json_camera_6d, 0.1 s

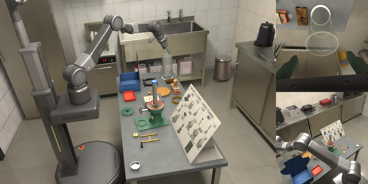R 233 -342 1856, 47 69 55, -27 -48 83, 110. Base. Camera 952, -8 -85 -52
{"arm": {"position": [0.233, -0.342, 1.856], "rotation": [-0.840, 0.541, 0.036, -0.273, -0.479, 0.834], "gripper": 0.110}, "base": [0.000, 0.000, 0.000]}

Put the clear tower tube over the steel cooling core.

{"arm": {"position": [0.235, -0.340, 1.862], "rotation": [-0.839, 0.542, 0.037, -0.274, -0.482, 0.832], "gripper": 0.110}, "base": [0.000, 0.000, 0.000]}
